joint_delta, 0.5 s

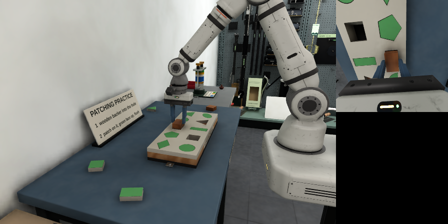R joints 4 22 117 0 41 -90, 514 -32 77, 0 0 -100, 100 -7 0, 36. Torso joints 572. Base. Camera 294 863 420, 27 -91 -32, -96 -28 -1

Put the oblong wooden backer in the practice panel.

R500513505500482500497 B500500500
